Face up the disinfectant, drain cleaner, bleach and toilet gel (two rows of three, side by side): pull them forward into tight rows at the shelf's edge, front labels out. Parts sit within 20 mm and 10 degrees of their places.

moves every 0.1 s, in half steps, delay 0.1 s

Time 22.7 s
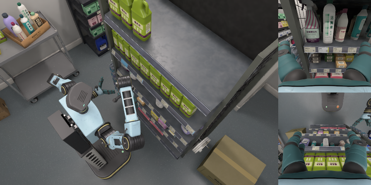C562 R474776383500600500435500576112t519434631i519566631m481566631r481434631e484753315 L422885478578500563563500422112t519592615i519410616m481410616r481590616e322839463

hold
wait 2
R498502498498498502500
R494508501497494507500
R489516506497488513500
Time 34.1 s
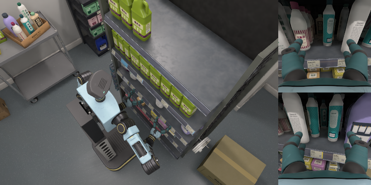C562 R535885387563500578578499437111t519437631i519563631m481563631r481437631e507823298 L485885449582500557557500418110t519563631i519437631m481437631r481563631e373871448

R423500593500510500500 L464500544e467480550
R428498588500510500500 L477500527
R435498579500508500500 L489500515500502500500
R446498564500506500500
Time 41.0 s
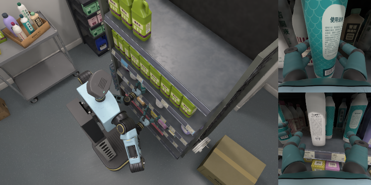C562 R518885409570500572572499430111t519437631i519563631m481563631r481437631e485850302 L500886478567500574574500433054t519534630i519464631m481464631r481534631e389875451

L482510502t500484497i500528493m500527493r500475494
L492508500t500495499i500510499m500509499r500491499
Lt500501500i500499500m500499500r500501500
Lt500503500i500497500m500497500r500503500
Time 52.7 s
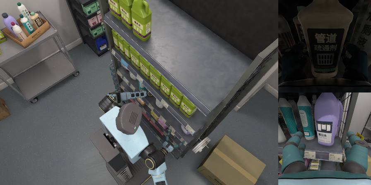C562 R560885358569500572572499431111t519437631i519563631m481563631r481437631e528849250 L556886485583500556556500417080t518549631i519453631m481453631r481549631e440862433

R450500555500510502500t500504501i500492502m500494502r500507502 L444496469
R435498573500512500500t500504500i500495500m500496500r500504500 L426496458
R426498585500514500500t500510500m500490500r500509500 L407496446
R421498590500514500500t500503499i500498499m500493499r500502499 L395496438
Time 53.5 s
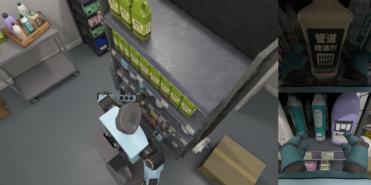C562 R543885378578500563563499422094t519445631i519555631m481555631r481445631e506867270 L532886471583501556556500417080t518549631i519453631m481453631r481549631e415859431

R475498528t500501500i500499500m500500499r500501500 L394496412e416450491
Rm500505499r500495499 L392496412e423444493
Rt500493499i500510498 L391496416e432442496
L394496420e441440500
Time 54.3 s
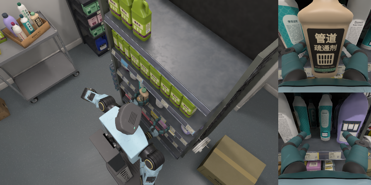C562 R537885385580500560560499420089t519447631i519553631m481553631r481447631e502870277 L498885446583501556556500417080t518549631i519453631m481453631r481549631e392841430

L467498476
L483496485
hold
hold
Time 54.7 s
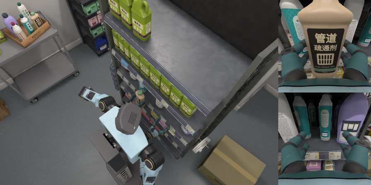C562 R537885385580500561561499420090t519447631i519553631m481553631r481447631e501869277 L491886442583500556556500417080t518549631i519453631m481453631r481549631e389838430

hold
L502498498
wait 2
R503500495
hold
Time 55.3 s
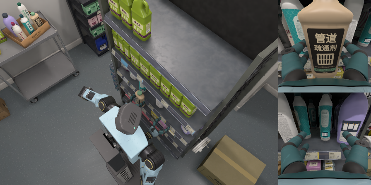C562 R537885385580500561561499420090t519447631i519553631m481553631r481447631e501869277 L491886442583500556556500417080t518549631i519453631m481453631r481549631e389838430

hold
hold
hold
B500503500
B500510500
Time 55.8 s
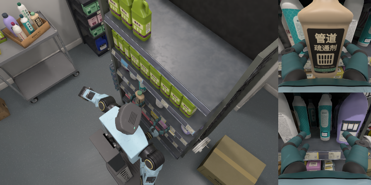C562 R538885384580500561561499420090t519447631i519553631m481553631r481447631e502869277 L491886442583500556556500417080t518549631i519453631m481453631r481549631e389838430

B500520500
B500531500
B500541500
B500548500
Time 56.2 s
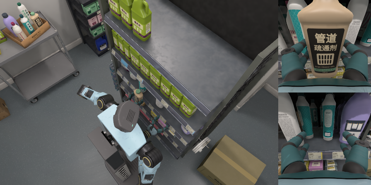C562 R533885390580500561561500420090t519447631i519553631m481553631r481447631e497869283 L487885447583500556556501417080t518549631i519453631m481453631r481549631e384838436

B500554500
B500558501
B500561501
B500560500
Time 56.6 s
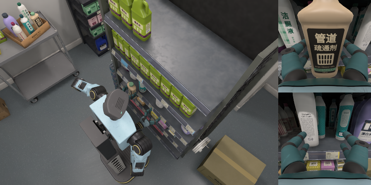C562 R518885408580500561561499420090t519447631i519553631m481553631r481447631e482869300 L472885465583500556556500417080t518549631i519453631m481453631r481549631e370838453

B500558500
B500554500
B500548500
B500540500
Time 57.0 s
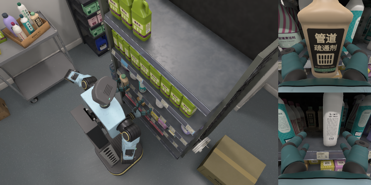C562 R502885427580500561561499420090t519447631i519553631m481553631r481447631e467869319 L455886485583500556556500417080t518549631i519453631m481453631r481549631e354838473

B499531500
B499520500
B500509500
hold
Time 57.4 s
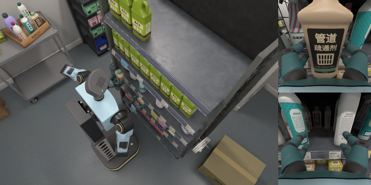C562 R493885438580500561561499420090t519447631i519553631m481553631r481447631e458869329 L446886495583500556556500417080t518549631i519453631m481453631r481549631e345838483

hold
hold
hold
R511498514
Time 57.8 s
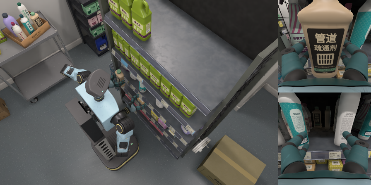C562 R494885438580500561561500420090t519447631i519553631m481553631r481447631e457869330 L447885495583500556556500417080t518549631i519453631m481453631r481549631e345838483

R532500528
R555500548
R572500563
R583498575
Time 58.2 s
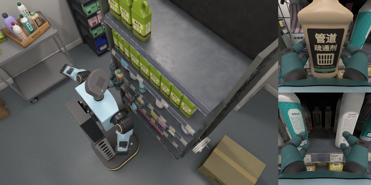C562 R497885442580500560560499420090t519447631i519553631m481553631r481447631e458871333 L446886495583500556556500417080t518549631i519453631m481453631r481549631e345838483

R590498581
R597498584
R601498583e546512586
R601496581e552508585
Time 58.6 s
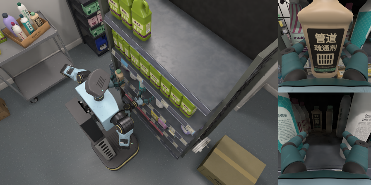C562 R511885455580499560560499420090t519447631i519553631m481553631r481447631e462874346 L446886495583500556556500417080t518549631i519453631m481453631r481549631e345838483

R599496575
R591496565
R582498552
R567498537
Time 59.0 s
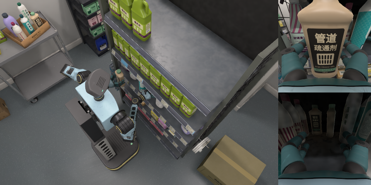C562 R527885467580499560560499420090t519447631i519553631m481553631r481447631e471875359 L447886495583500556556500417080t518549631i519453631m481453631r481549631e345838484

R554498526500502502500
R533498514
hold
R506498501
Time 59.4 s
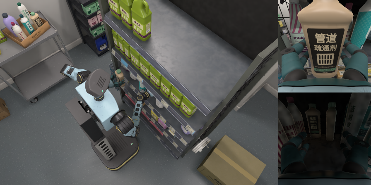C562 R536885473580499560560500420090t519447631i519553631m481553631r481447631e475874366 L446886495583500556556500417080t518549631i519453631m481453631r481549631e345838484

hold
hold
hold
R483498489500502500500 L483496506500496500500
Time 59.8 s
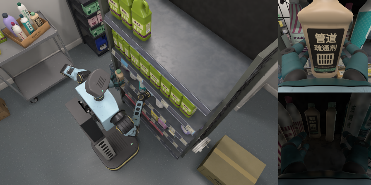C562 R537885474580500560560500420090t519447631i519553631m481553631r481447631e476874367 L446886495583500556556500417080t518549631i519453631m481453631r481549631e345838484

R467498478500504500500 L464496516500492500500
R441498461500508500500 L441496529500486500500
R422498447500510500500 L420498539500482500500
R406498430500514500500e440504447 L405498546500478500500
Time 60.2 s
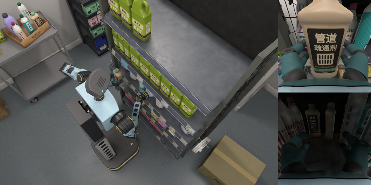C562 R532885470582500558558500418090t519447631i519553631m481553631r481447631e473874364 L441886499580500560560500420080t518549631i519453631m481453631r481549631e344835485

R397498415500518498500e436500440 L396498552500476500500
R391498406502522498500 L394498552502474500500
R390498400502526498500 L399496554502474500500
R389498398502528498500 L408496548502476500500
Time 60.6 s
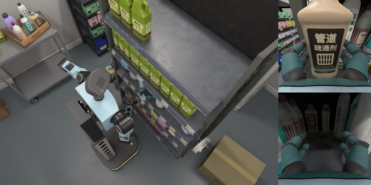C562 R515885457587501550550499413090t519447631i519553631m481553631r481447631e462875355 L424886507572501569569500428080t518549631i519453631m481453631r481549631e344825490

R391498398502532498500 L419496541502478500500
R393498398502534500500 L433496532502482500500
R397498399502536498500e435478471 L450498525500486500500
R405498405502534498500e442478477 L468498515500490500500
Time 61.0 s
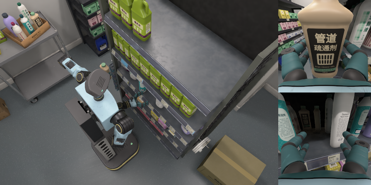C562 R498885441594501535535499406090t519447631i519553631m481553631r481447631e450872347 L411886514565500576576500435080t518549631i519453631m481453631r481549631e345820494

R417498415502532498500e450478484 L483498508
R432498430500528498500e457480490
R448498445500522500500
R468498466
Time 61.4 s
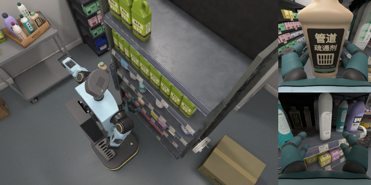C562 R485885428598500520520499402090t519447631i519553631m481553631r481447631e442869343 L408886516562500578578500438080t518549631i519453631m481453631r481549631e346818495

R484500481 L502496498i499539493m499538494r499459494
hold
hold
hold
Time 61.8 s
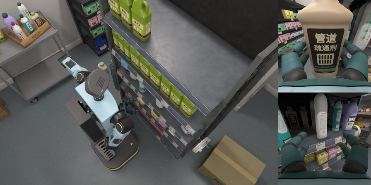C562 R482885425599500516516499401090t519447631i519553631m481553631r481447631e439867342 L408886516562500578578500438080t518549631i519453631m481453631r481549631e346818495

hold
hold
hold
L504498497
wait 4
B501496500
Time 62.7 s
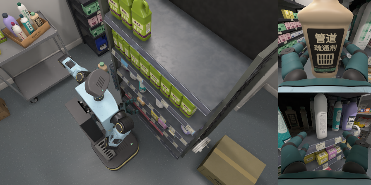C562 R482885425599500516516499401090t519447631i519553631m481553631r481447631e439867342 L408886516562500578578500438080t518549631i519453631m481453631r481549631e346819494

B502488500
B503478499
L507494493 B504470499
B505462499
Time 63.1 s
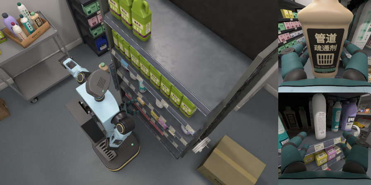C562 R485885422599500516516499401090t519447631i519553631m481553631r481447631e443867339 L412886513562500578578499438080t518549631i519453631m481453631r481549631e349819491

B507455499
B508448498
B508443498
B509438498
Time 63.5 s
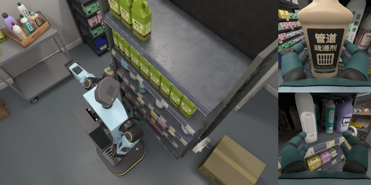C562 R500885409599500515515499401090t519447631i519553631m481553631r481447631e457867326 L427886500562500578578499438080t518549631i519453631m481453631r481549631e364819479

B510434498
B510431498
B510430498
B510430498
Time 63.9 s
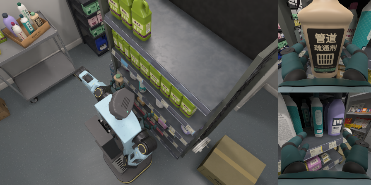C562 R521885389599500515515499401090t519447631i519553631m481553631r481447631e477867307 L448886481563500578578500437080t518549631i519453631m481453631r481549631e385819460

B510431498
B510433499
B510436499
B509440498
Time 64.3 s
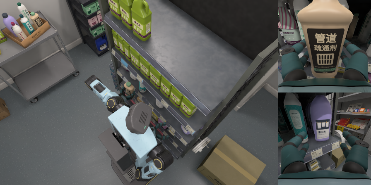C562 R543885368599500514514499401090t519447631i519553631m481553631r481447631e499867287 L471886461563500577577500437080t518549631i519453631m481453631r481549631e408819440

B508445498
B507451499
B506458499
B505466499
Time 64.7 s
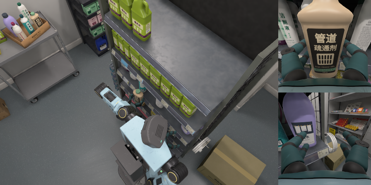C562 R561885352599500514514499401090t519447631i519553631m481553631r481447631e516867270 L489886444564500577577500436080t518549631i519453631m481453631r481549631e426819424

B504474499
Li499539493m499538494r499460494 B503482499
B501491500
hold
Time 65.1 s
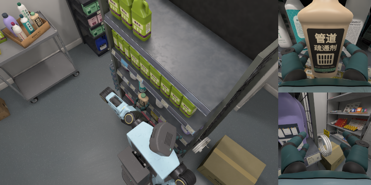C562 R570885343599500513513499401090t519447631i519553631m481553631r481447631e525867262 L499886436564500577577500436080t518549631i519453631m481453631r481549631e435819416

hold
hold
hold
hold
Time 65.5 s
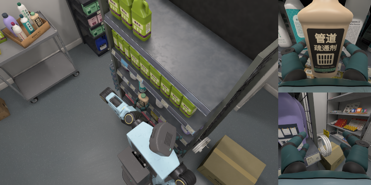C562 R570885343599500514514499401090t519447631i519553631m481553631r481447631e525867262 L498886436564500577577499436080t518549631i519453631m481453631r481549631e435819416

L515496515
L528498539
L549498568
L565498587
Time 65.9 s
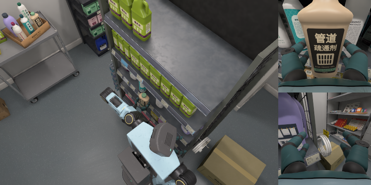C562 R570885343599500514514499401090t519447631i519553631m481553631r481447631e525867261 L500886438564500577577500436080t518549631i519453631m481453631r481549631e436819416

L578496600500498500500
L585494607
L592494608
L596494607498498500500
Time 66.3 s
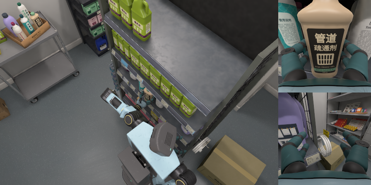C562 R570885343599500514514499401090t519447631i519553631m481553631r481447631e525867261 L512886453563500577577500437080t518549631i519453631m481453631r481549631e436822416

L597494605
L599494604
L597494605
L593494605
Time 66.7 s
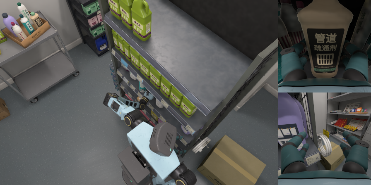C562 R570885343599500514514499401090t519447631i519553631m481553631r481447631e525867261 L527886471562500578578500438080t518549631i519453631m481453631r481549631e439834412

L589494604
L582494600i499539493m499538494r499460494
L571494587t501473499i499539493m499538494r499460494
L560494573i499539493m499538494r499460494
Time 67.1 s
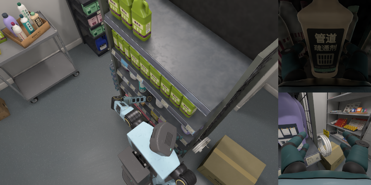C562 R570885343599500514514499401090t519447631i519553631m481553631r481447631e525867261 L541886488562500578578499438080t518549631i519453631m481453631r481549631e450847412

L546494556i499539493m499538494r499460494e563516518
L533494542500498500500i499539493m499538494r499460494e550508516
L519502525i499539493m499538494r499460494
L510510510t500479500i499530497m499529498r499469498
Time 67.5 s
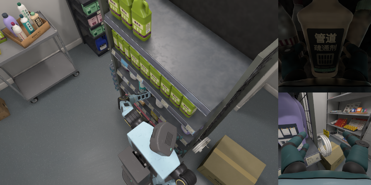C562 R570885343599500514514499401090t519447631i519553631m481553631r481447631e525867261 L550886499562500578578499438080t519549631i519453631m481453631r481549631e461851415

Lt500493500i500510500m500510500r500490500
L502504498t500501500i500499500m500499500r500501500
Lt500503500i500497500m500497500r500503500
Lt500505500i500496500m500496500r500505500
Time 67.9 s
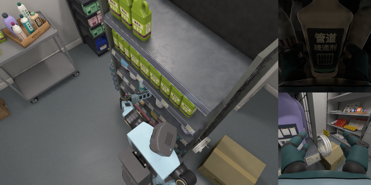C562 R570885343599500514514499401090t519447631i519553631m481553631r481447631e525867261 L551887501562500579579500438083t519550631i519451631m481451631r481550631e464851415

Lt500504500i500494500m500495500r500505500
Lt500503500i500495500
Lt500501500i500497500r500501500
Lm500499500
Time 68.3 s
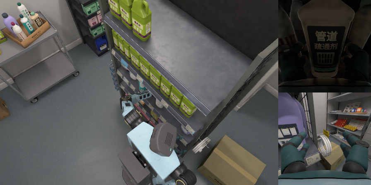C562 R570885343599500514514499401090t519447631i519553631m481553631r481447631e525867261 L551888501562500579579499438093t519555631i519446631m481447631r481555631e465851415

Lt500499500r500499500
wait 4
L497496496
hold
hold
hold
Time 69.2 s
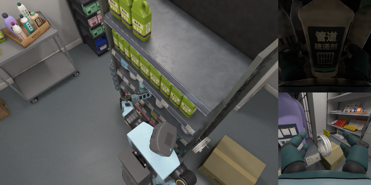C562 R570885343599500514514499401090t519447631i519553631m481553631r481447631e525867261 L551888501562500579579499438093t519554631i519445631m481446631r481554631e464851415

L500498498
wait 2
L489498486
L478498474500502502500
L460498455
L447496440502504500500
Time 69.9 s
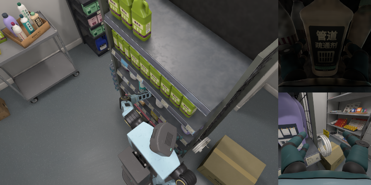C562 R570885343599500514514499401090t519447631i519553631m481553631r481447631e525867261 L550888499562501579579500438093t519554631i519445631m481446631r481554631e462851415

L432496420502504500500
L423496406
L419496396500504500500
L417496395500506500500e429424500
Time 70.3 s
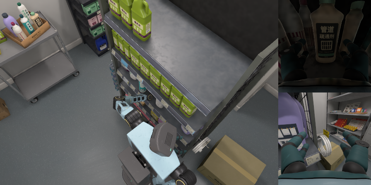C562 R570885343599500513513499401090t519447631i519553631m481553631r481447631e525867261 L540888488563501577577500437093t519554631i519445631m481446631r481554631e450846413

L415498393e442418506
L413498395502506498500e455416511
L410498398
L410496398502504498500
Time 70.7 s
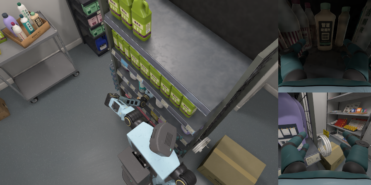C562 R570885343599500513513499401090t519447631i519553631m481553631r481447631e525867261 L526888472565501576576500435093t519554631i519445631m481446631r481554631e439833413

L415496395
L426496391502502500500t500499500i500501500r500499500
L451496381
L478496374t500498500i500503500m500502500r500498500
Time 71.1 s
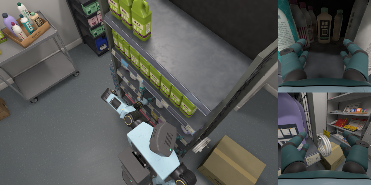C562 R570885343599500513513499401090t519447631i519553631m481553631r481447631e525867261 L512888455567501574574500433093t519554631i519445631m481446631r481554631e437821416

L506498370t500499500i500501500m500501500r500499500
L523498373502498498500
L533498383502498498500
L534496399
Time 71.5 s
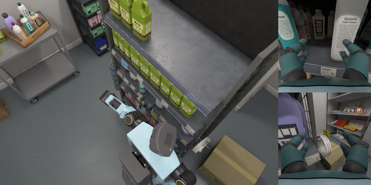C562 R570885343599500513513499401090t519447631i519553631m481553631r481447631e525867261 L511888435566501575575500434090t519553631i519447631m481447631r481553631e433825412

L530496420
L526498437
L517498462
L510498480500500500500
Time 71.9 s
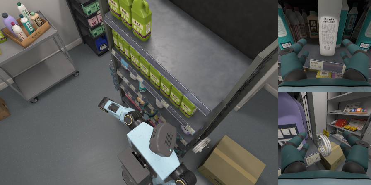C562 R570885343599500513513499401090t519447631i519553631m481553631r481447631e525867261 L515887421566500575575500434090t519553631i519447631m481447631r481553631e431834403

hold
hold
L502500498
hold
L510500508
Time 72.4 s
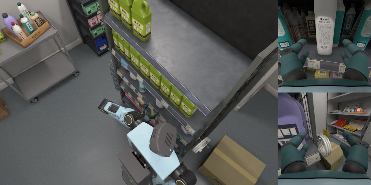C562 R570885343599500514514499401090t519447631i519553631m481553631r481447631e525867261 L516887419566501576576500434090t519553631i519447631m481447631r481553631e430835402

L526500525
L545500548
L563502567
L569500576
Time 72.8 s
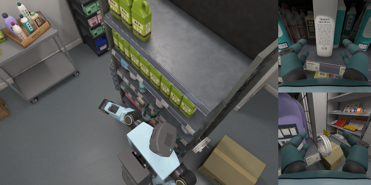C562 R570885343599500514514499401090t519447631i519553631m481553631r481447631e525867261 L519887422565500576576500435090t519553631i519447631m481447631r481553631e431836402

L566500574500500500500
L556498562
L545498550e523516512
L531500532
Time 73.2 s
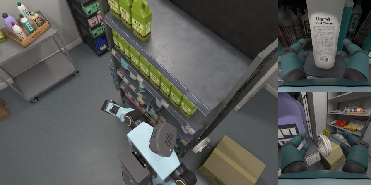C562 R570885343599500514514499401090t519447631i519553631m481553631r481447631e525867261 L530888434565499576576500435090t519553631i519447631m481447631r481553631e435841403

L518500519
hold
hold
Lt500487500i500513500m500512500r500488500
